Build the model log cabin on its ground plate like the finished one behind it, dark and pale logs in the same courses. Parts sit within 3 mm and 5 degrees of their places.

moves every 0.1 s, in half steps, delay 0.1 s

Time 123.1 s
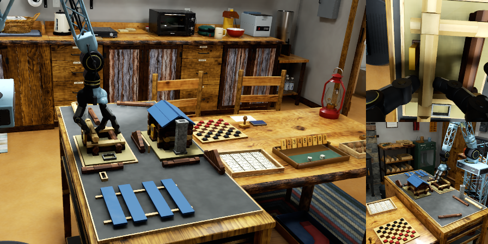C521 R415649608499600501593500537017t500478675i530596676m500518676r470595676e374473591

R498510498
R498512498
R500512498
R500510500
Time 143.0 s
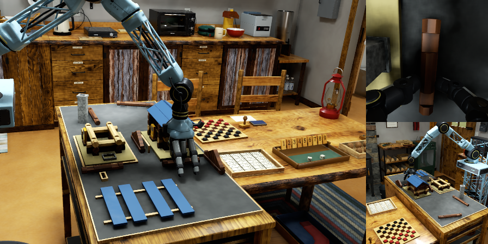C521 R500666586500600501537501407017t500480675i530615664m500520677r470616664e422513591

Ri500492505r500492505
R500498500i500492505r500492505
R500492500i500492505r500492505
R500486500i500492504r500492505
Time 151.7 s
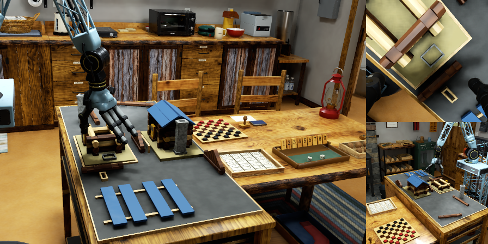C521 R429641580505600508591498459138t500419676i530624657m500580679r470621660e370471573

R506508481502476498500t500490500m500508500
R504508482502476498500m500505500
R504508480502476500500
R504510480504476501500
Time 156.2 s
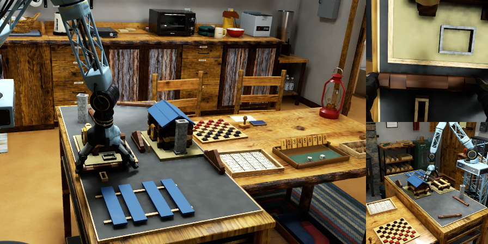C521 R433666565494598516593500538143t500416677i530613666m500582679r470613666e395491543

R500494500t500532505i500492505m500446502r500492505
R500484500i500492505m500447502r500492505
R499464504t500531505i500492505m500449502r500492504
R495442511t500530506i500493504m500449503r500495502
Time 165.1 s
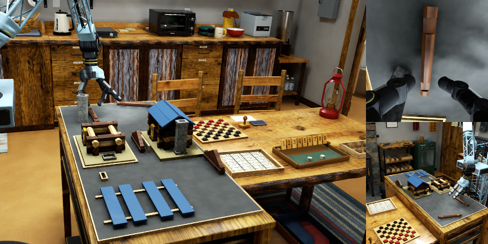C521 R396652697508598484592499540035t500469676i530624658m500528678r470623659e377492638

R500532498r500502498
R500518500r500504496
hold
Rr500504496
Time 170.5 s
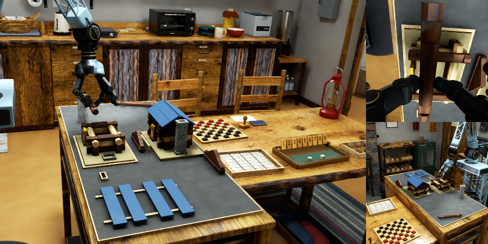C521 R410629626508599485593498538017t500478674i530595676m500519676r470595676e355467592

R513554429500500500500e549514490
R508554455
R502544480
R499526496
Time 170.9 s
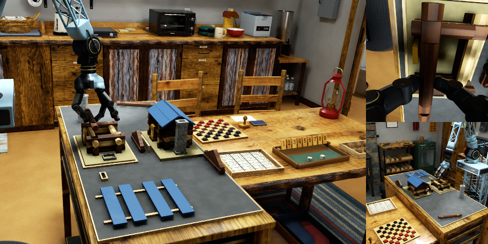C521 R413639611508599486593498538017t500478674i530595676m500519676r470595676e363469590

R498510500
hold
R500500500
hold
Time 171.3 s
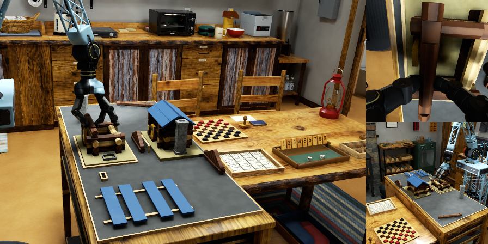C521 R413643610508599485593498538017t500478674i530595676m500519676r470595676e367470592

R500502500
R500504500
R500508500500502498500
R500510500
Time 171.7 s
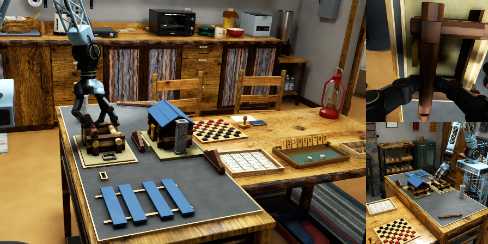C521 R413643610508599485593498538017t500478674i530595676m500519676r470595676e367471592

R500512500
R500512500
R500512500
R500510500
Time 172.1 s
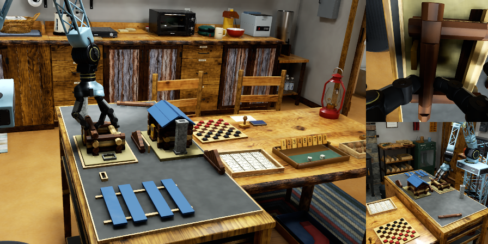C521 R413646610509599485593497537017t500478674i530595676m500519676r470595676e369472594

R500510500
R500508500
R500506500t500515494m500477490
Rt500501500m500497500
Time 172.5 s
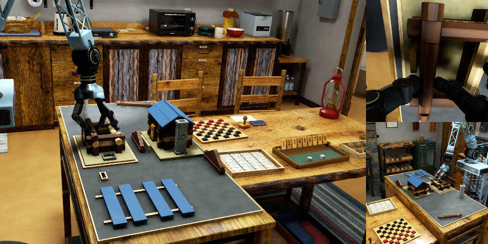C521 R413648610509599485593497537017t500478674i530595676m500519676r470595676e371473595

Rt500499500m500501500
hold
Rt500500499
Rt500499500m500500499
Rt500498500m500502500
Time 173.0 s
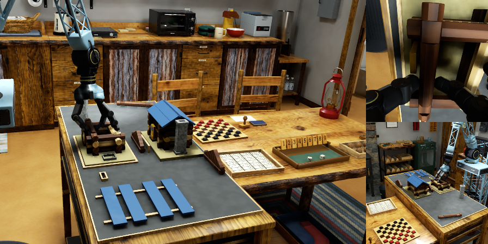C521 R413648610509599485593497537022t500476675i530595676m500521677r470595676e371473596

Rt500497500
hold
Ri500508496m500502500r500509496
Rt500499501i500517491m500503501r500517491
Rt500499501i500520488r500517490
Rt500499501i500519487m500502501r500516489
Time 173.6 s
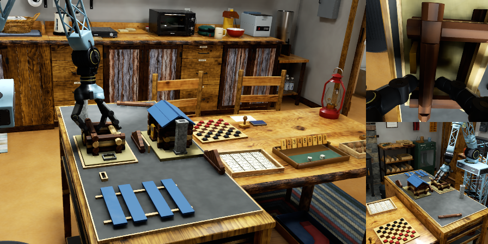C521 R413648610509599485593497537028t500473675i530606671m500524677r470606671e371473596

Rt500499500r500514489
Rt500499500i500509492m500501500r500511492
R500496500i500505495r500507495
R500484500i500504497m500501500r500504497
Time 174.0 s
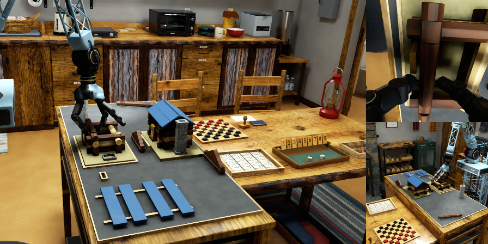C521 R413648610509599485593497537030t500472676i530621660m500526678r470623659e371473596

R501466504r500501499
R501444513500496500500
R507440534500492500500t500498500m500502500
R514454568502486500500r500502498
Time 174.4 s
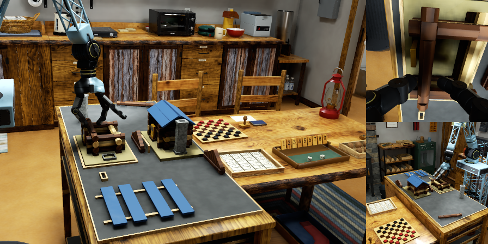C521 R414640612510598486592497539031t500472676i530625657m500526678r470623659e365470592

R522478597502482502500m500502500
R526498608503478503500
R523508609503476503500t500499500
R522512607503474503500e552526532
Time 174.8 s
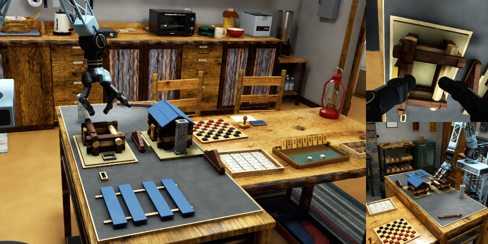C521 R418636631510599488586497550035t500470676i530625657m500528678r470623659e365470594

R523514609503474503500e554530532
R524516607503474503500e554532534
R524514607503472503500
R523514609506470501500
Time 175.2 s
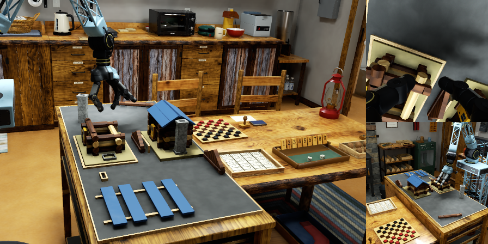C521 R422639653510599491576498565036t500469676i530625657m500528678r470623659e375476602

R523514609505470503500
R522514607503470503500
R524512607503470503500
R523514609503470503500
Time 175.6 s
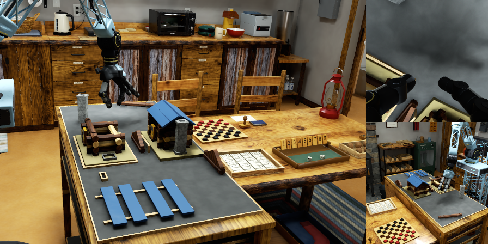C521 R426641676509600495560499580036t500469676i530625657m500528678r470623659e386484610

R524514607503470503500
R524514607503470503500e551556538
R524512607503470503500
R524514607503470503500
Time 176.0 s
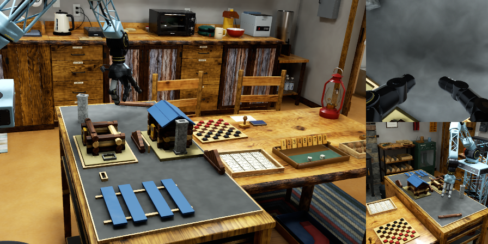C521 R430644698506600498542499591036t500469676i530625657m500528678r470623659e395495619

R523514609503472503500
R523514609503472503500
R523514609503474503500
R524514607502474502500
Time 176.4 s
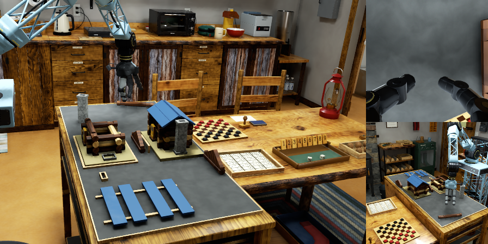C521 R434647721504600500522499598036t500469676i530625657m500528678r470623659e404508629

R521516609502476502500
R521518609502478502500
R522526599502480502500e517590563
R519536584502482500500
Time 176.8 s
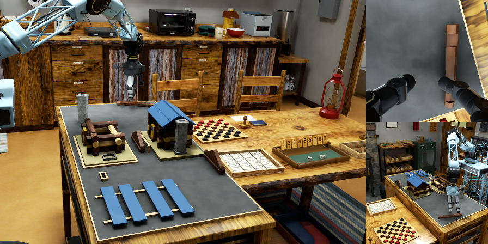C521 R439650743501600501506499600036t500469676i530625657m500528678r470623659e408525643

R514542560502486500500
R507536534
R503524513502496498500
hold
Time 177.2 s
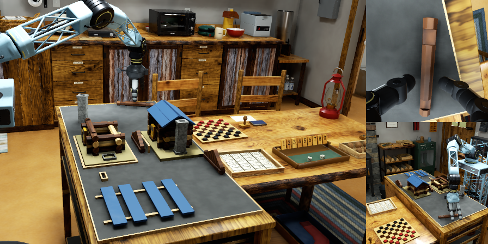C521 R441658754499600501498499600036t500469676i530625657m500528678r470623659e410540653

hold
hold
R500500500
R500506498
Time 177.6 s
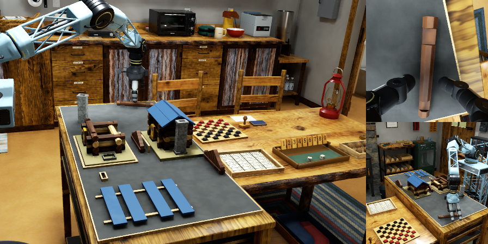C521 R441658754500600502497498600036t500469676i530625657m500528678r470623659e410540653

R500514498
R500524498500502500500
R500528498
R500528498
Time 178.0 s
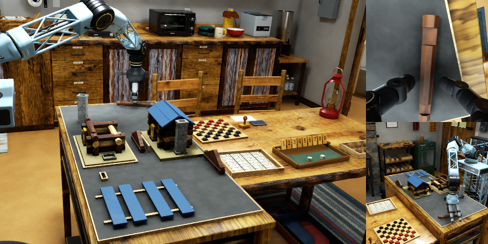C521 R441662754500600502498498600036t500469676i530625657m500528678r470623659e410542653

R500524500
R500516500
hold
hold
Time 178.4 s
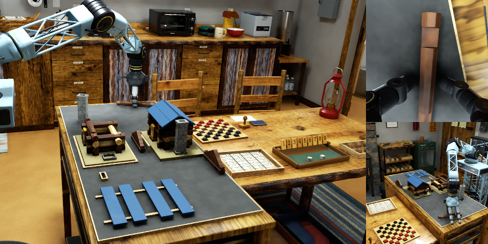C521 R441666754500600502498498600036t500469676i530625657m500528678r470623659e411544654

Rt500501500m500499500r500502498
R500500500t500504500m500495500
Rt500508500m500492500
Rt500510500m500490500
Rt500506498i500499501m500490497r500502498
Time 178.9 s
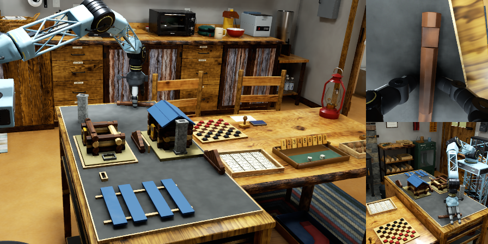C521 R441666754500600502498498600026t500474676i530625657m500523678r470622660e411544654

Rt500516494i500496504m500476490r500499501
Rt500525489i500492506m500463480r500495504
Rt500527487i500491507m500460478r500493506
Rt500528487i500492506m500460477r500492506
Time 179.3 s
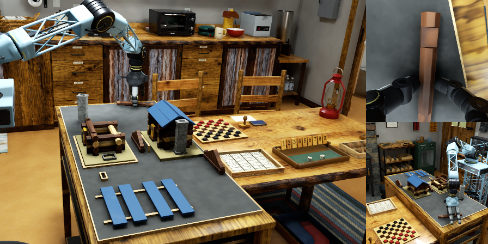C521 R441666754500600502498498600017t500478675i530619662m500519677r470618663e411544654

Ri500492506m500459477r500492506
Ri500492505r500493505
Ri500492505r500494504
R500490500i500492505r500497502
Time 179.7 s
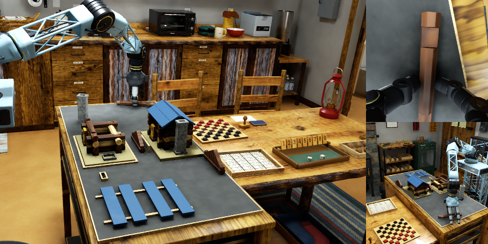C521 R441666754500600502498498600017t500479674i530609669m500519677r470609669e411544654

R501478496i500492505r500498501
R499464477500506500500i500492504r500498501
R497456450500510500500
R497456421500516500500i500496502r500497502e507426438
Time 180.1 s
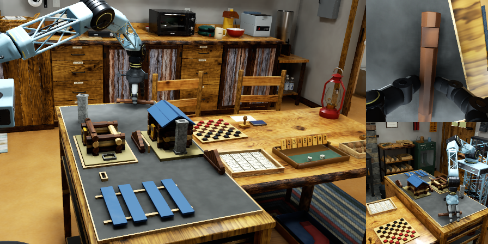C521 R441661751500600502500498600017t500479674i530599674m500519677r470606671e410541653

R495462401500520500500i500496502r500497502e506420426
R493470392500524502500
R491472392500526502500r500499500
R491472392500526502500
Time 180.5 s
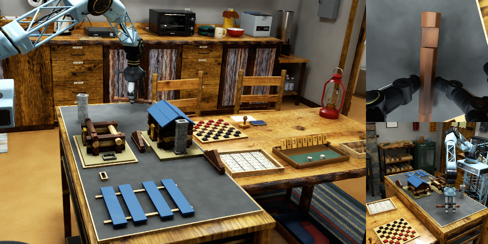C521 R440654732501600502515498599017t500479674i530595676m500519677r470603673e411525639

R491472390500528502500
R491472390500530502500r500497501
R493472390498530502500
R493474392498530502500r500495502e475440435
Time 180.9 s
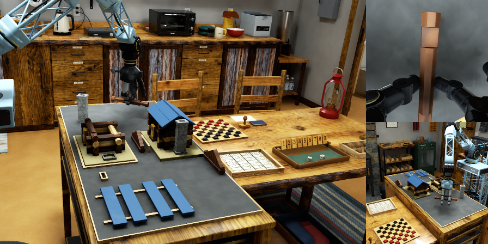C521 R439649709501600503534497594017t500479674i530595677m500519677r470601674e407509625

R493474392500532502500r500495502e473442435
R493474390500532502500e469442436
R491472392500532502500e462444441
R491472392498532500500e459448442
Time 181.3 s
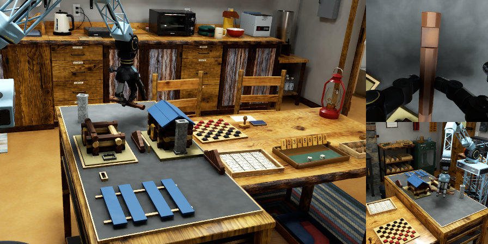C521 R437643687501600502554497584017t500479674i530595677m500519677r470596676e401496611

R493472392498532500500
R493472390498532502500
R491474392500532502500
R491474392500530502500
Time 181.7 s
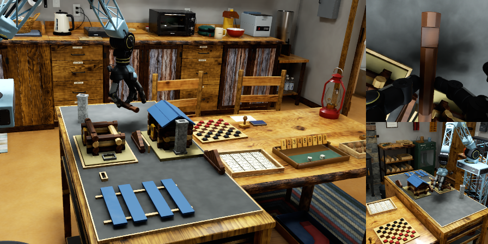C521 R436638665502600502572498570017t500479674i530595677m500519677r470596676e392486599

R491474392498530500500
R493476390498528502500
R493480392500526502500
R493492390500524502500
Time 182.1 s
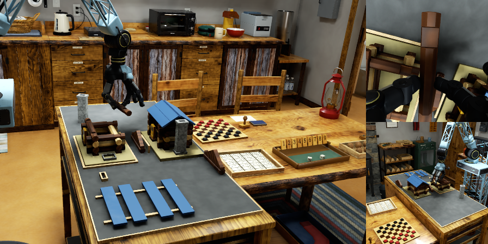C521 R435633643502600501585497553017t500479674i530595677m500519677r470595676e382477589

R491506392498524500500
R492530412498520500500
R495548440498516500500
R499550469500510502500
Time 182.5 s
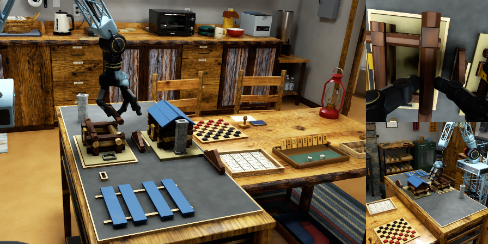C521 R434636623503600501592497540017t500479674i530595677m500519677r470595676e376474581

R498538489e531516501
R498518500e516510499
R500506500e506504501
Re500500502
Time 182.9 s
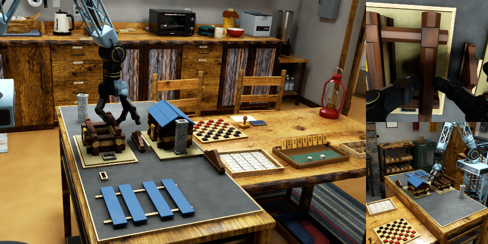C521 R434643620502600501593498537017t500479674i530595677m500519677r470595676e382477581

hold
hold
R500504500
R498508500500500498500
R498512500
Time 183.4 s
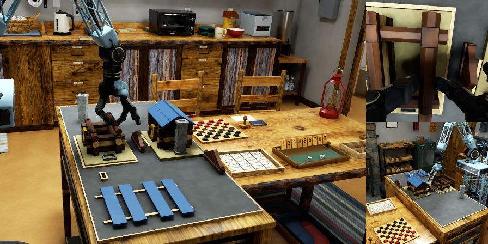C521 R434643620502600501593498537017t500479674i530595677m500519677r470595676e382477582

R498510500500500498500
R500512498
R500512498
R500512500
